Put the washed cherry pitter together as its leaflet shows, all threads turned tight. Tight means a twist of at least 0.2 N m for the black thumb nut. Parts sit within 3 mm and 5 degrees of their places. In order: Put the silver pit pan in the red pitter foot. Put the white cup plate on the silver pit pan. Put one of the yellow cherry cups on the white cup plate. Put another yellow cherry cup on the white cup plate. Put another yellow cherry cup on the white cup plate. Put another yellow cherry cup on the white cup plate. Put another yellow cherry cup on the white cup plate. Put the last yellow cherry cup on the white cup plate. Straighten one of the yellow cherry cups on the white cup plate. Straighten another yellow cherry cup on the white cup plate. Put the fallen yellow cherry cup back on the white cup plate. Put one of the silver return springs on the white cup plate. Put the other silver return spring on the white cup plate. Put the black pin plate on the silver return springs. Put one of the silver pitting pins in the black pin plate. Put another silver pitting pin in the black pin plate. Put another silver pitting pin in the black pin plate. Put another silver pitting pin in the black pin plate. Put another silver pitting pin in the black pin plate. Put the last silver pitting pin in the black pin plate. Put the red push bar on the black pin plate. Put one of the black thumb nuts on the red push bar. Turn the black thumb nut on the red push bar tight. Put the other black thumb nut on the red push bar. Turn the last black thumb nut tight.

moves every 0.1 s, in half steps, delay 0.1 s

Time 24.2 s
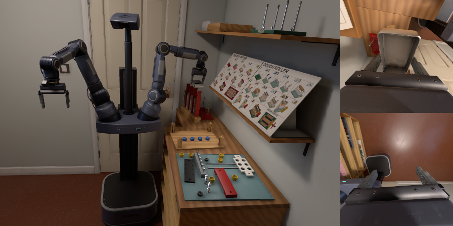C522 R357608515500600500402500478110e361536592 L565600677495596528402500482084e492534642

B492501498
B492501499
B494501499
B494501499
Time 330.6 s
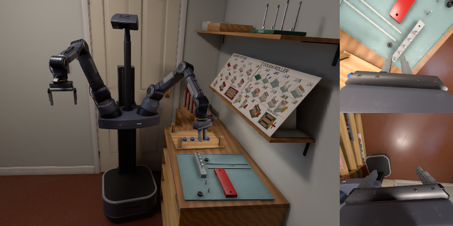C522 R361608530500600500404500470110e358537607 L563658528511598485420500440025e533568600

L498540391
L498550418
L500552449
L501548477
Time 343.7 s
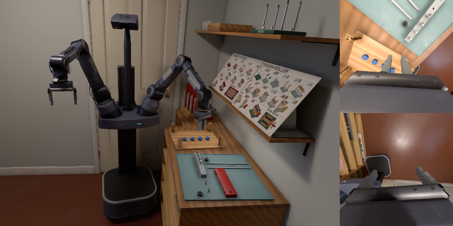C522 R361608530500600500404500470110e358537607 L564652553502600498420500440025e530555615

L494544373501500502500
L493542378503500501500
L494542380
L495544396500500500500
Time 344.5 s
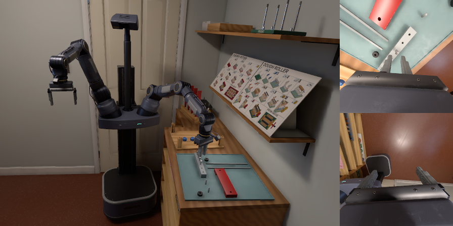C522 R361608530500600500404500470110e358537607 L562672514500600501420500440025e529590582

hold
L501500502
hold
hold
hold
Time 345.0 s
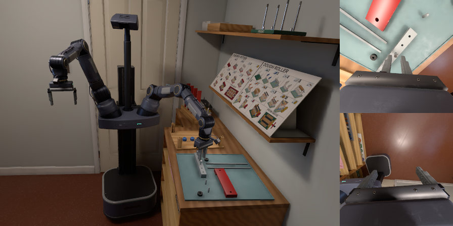C522 R361608530500600500404500470110e358537607 L562674514500600500420500440025e529591581

hold
L501500504
L502500506
hold
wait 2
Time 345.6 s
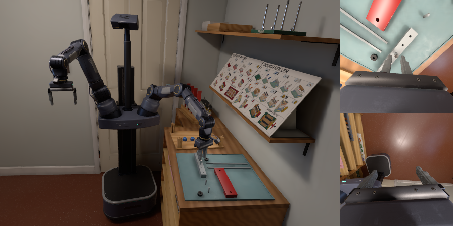C522 R361608530500600500404500470110e358537607 L562674514500600500420500440025e530591582

L499510503
L497522505
L498528507
L499524504500500500483
L501516502
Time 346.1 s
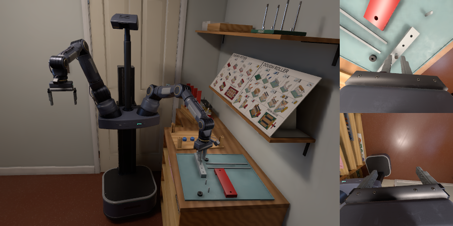C522 R361608530500600500404500470110e358537607 L562679515500600500420500440025e530593581

L501506502
hold
hold
hold
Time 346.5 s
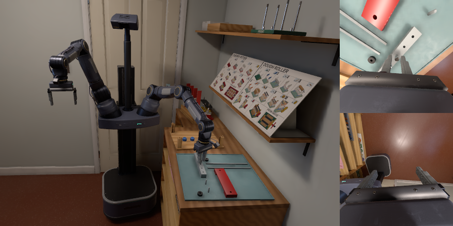C522 R361608530500600500404500470110e358537607 L562680515500600500420500440025e530594581

hold
hold
hold
hold
L499480503498500501495
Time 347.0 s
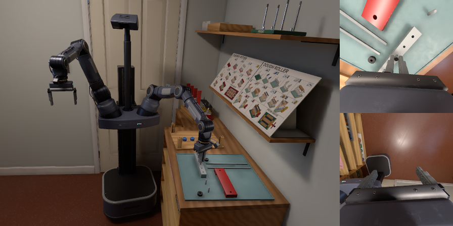C522 R361608530500600500404500470110e358537607 L562680515500600500420500440012e530594581

L499456503
L499420504
L498396513
L501392534
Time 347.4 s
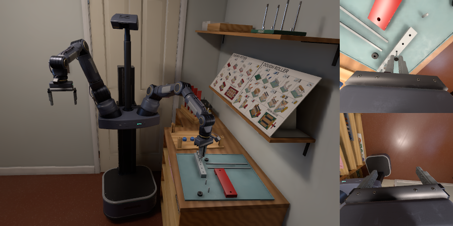C522 R361608530500600500404500470110e358537607 L562666516500600499420500440012e529585584

L502404556
L503422587
L503436611e507406592
L504444627
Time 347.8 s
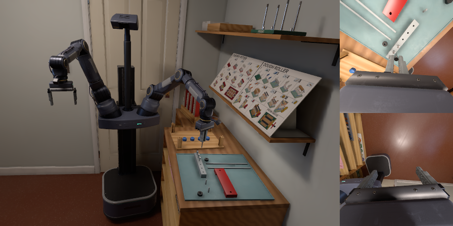C522 R361608530500600500404500470110e358537607 L562650529500600499420500440012e529570594

L503450630
L503452632
L503452630
L503450632
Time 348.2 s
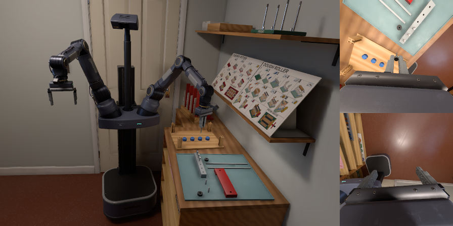C522 R361608530500600500404500470110e358537607 L563638559500600499420499440012e527549623

L503450632
L504450633
L504450633
L505450629
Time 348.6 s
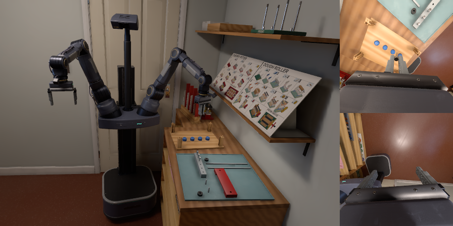C522 R361608530500600500404500470110e359537607 L564629583500600499420499440012e521542639

L504448633
L503450632
L503450632
L505452629502500499500
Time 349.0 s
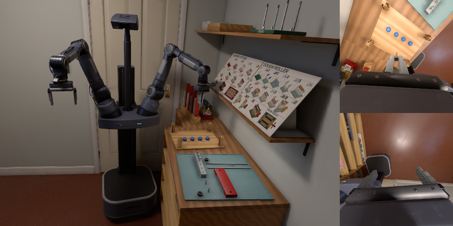C522 R361608530500600500404500470110e359537607 L565619611500600499420499440012e508537656

L505450631
L505450631
L504450633
L506452635
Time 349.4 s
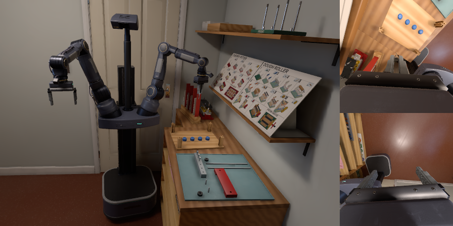C522 R361608530500600500404500470110e359537607 L566608638500600499420500440012e496535667

L509456630
L518464631
L525474635
L537488633
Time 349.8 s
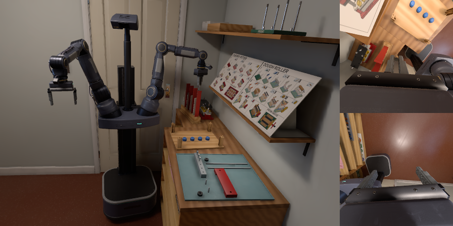C522 R361608530500600500404500470110e359537607 L569600666500600499420499440012e491535669

L547502630
L556514620
L561522608e657544406
L568528604504500499500e673576437
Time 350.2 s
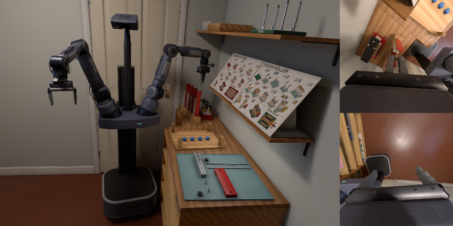C522 R361608530500600500404500470110e359537607 L581601694500600499420499440012e516539651

L568538598
L570542599
L574546604
L567554602
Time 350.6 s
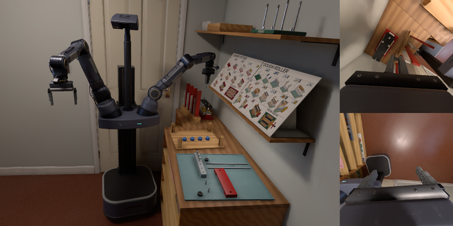C522 R361608530500600500404500470110e359537607 L593608712499600500420499440012e539554653

L558562601
L543568585
L528572558
L517574532
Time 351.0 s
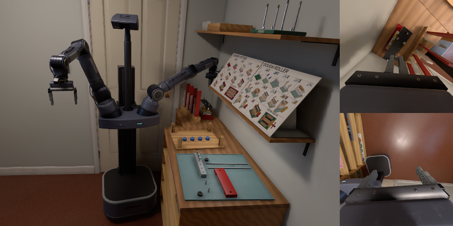C522 R361608530500600500404500470110e359537607 L605623733499600500420499440012e550579679

L508572512
L501572502
L499574498
L497566499e517518480
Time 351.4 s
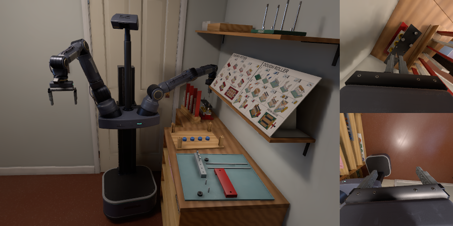C522 R361608530500600500404500470110e359537607 L606639734500600500420500440012e553583677

L497552499
L498534501
L500516500
L498504501
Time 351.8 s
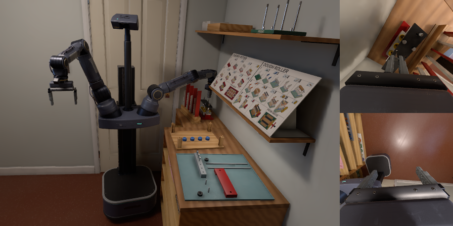C522 R361608530500600500404500470110e359537607 L606647734500600500420500440012e555586675

hold
hold
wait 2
L497496499
L497496497
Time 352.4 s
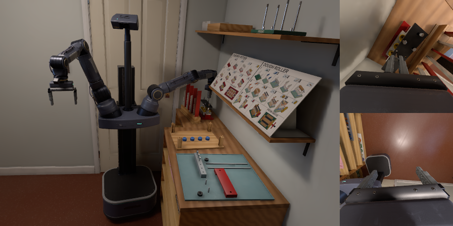C522 R361608530500600500404500470110e359537607 L606647734500600500420500440012e555586675

hold
hold
hold
L498502501
L497506499501500497500
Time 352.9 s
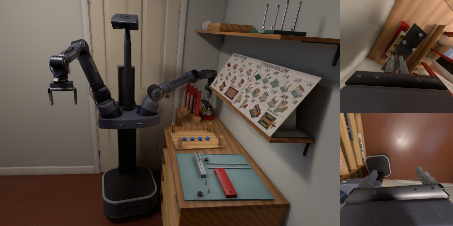C522 R361608530500600500404500470110e359537607 L606647734500600500420500440012e555586675

L497510499
L497508499
hold
L498500501
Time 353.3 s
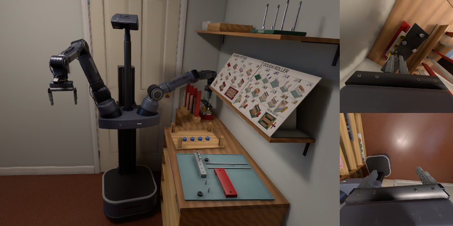C522 R361608530500600500404500470110e359537607 L606649734501600500420501440012e556585673

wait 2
L500500500
hold
L498500501
hold
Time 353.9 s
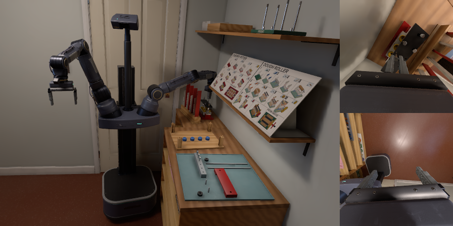C522 R361608530500600500404500470110e359537607 L606650734501600500420501440012e556586674

L498498501
hold
L498500501500500500509
L498504501
L500510500
L499518498
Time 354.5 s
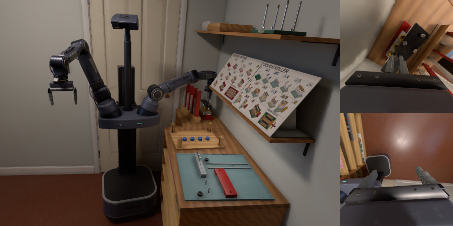C522 R361608530500600500404500470110e359537607 L606651734501600501420501440012e556586674

L497524499
L497526499500500500509
L498524501
L498520501500500500509
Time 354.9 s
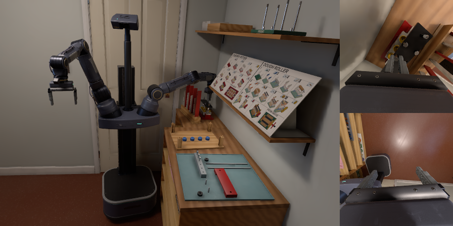C522 R361608530500600500404500470110e359537607 L606656734501600501420501440013e557588674

L498512501
L498506501
hold
hold
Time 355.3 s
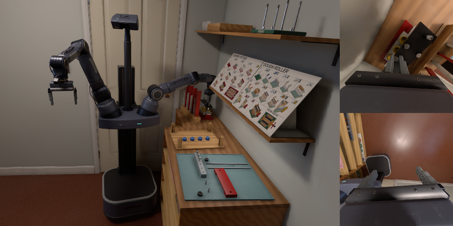C522 R361608530500600500404500470110e359537607 L607659734501600500420501440013e557589674

hold
L497498499500500500510
L497498499500500500508
hold
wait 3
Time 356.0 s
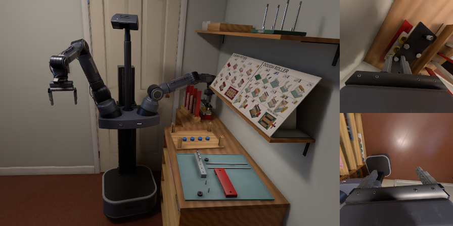C522 R361608530500600500404500470110e359537607 L606659734501600501420501440023e557589674

L498488501
L498470501
L498438501
L497402497
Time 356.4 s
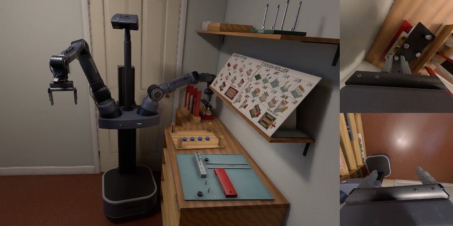C522 R361608530500600500404500470110e359537607 L606655734501600500420501440021e556586674

L493382485500500500504
L486374465e482442472
L476386439
L467402414
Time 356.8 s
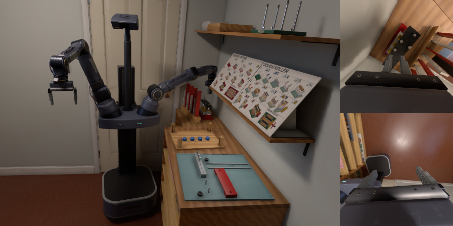C522 R361608530500600500404500470110e359537607 L605631729501600501420501440021e552574668

L459420394
L451438383499500503500
L441456385
L433470387e383398457
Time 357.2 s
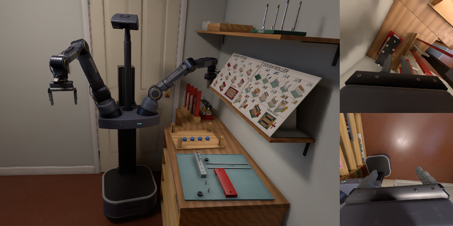C522 R361608530500600500404500470110e359537607 L598616710501600500420501440025e543558653

L426478385e349398501
L423490393
L420500392
L425508386e373476599
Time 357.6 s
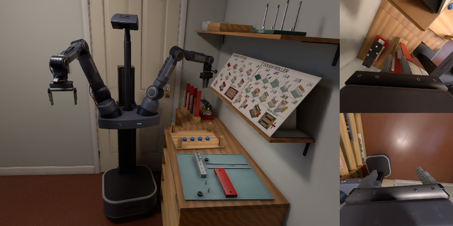C522 R361608530500600500404500470110e359537607 L583612686500600500420501440025e514538652

L433512379
L445520377
L457530371
L473540368
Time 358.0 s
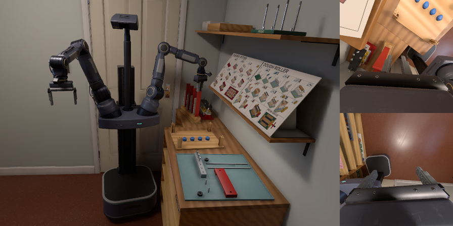C522 R361608530500600500404500470110e359537607 L567615659501600501420501440025e493536670

L484546368
L491550370
L495552369
L498550372
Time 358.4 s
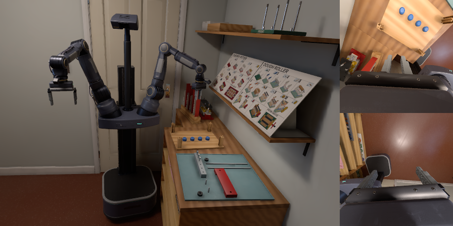C522 R361608530500600500404500470110e359537607 L564625631500600501420501440025e502536663

L496550373
L495552369
L497550370
L497550370
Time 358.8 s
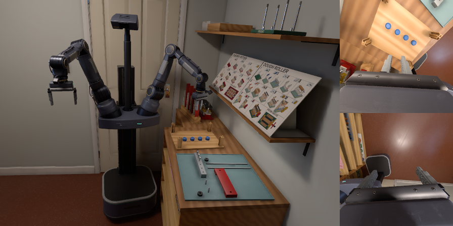C522 R361608530500600500404500470110e359537607 L563636603500600501420501440025e515539647

L496550373
L495552371
L497550375
L497550370
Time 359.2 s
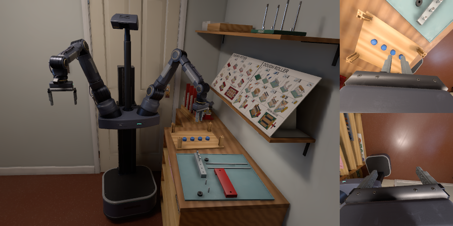C522 R361608530500600500404500470110e359537607 L562646580500600501420501440025e523544632

L498550372
L497550375
L496550373
L497548370
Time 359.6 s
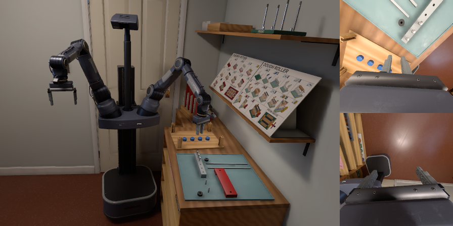C522 R361608530500600500404500470110e358537607 L561658549500600501420500440025e529560604

L499548382497500499500
L499546408
L501542439
L501542466
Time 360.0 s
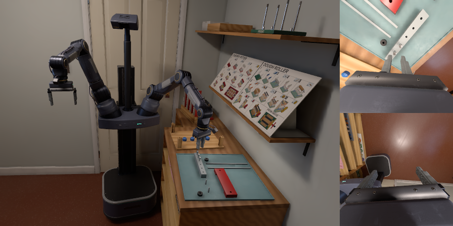C522 R361608530500600500404500470110e358537607 L560668526500600501420500440025e529577588

L503534489
L502518499
L503502501
hold
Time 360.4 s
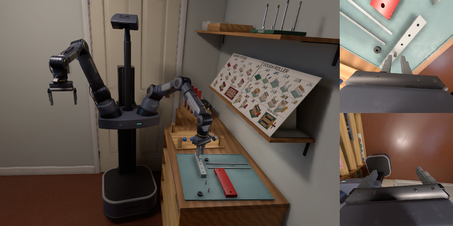C522 R361608530500600500404500470110e358537607 L560674523500600500420500440025e529581586

hold
hold
hold
L501498504
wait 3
